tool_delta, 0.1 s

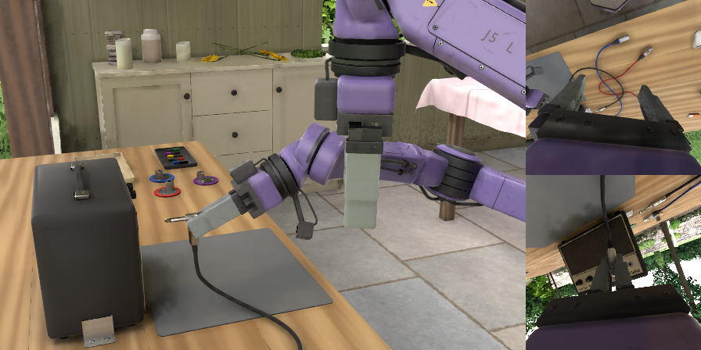R -96 346 782, -86 44 -24, 16 -21 -96, 13. L 95 209 547, 0 100 0, -13 0 -99, 94. Camera 1267, 0 33 95, 100 0 0

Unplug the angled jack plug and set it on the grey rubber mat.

R507481500505502523487 L500500500
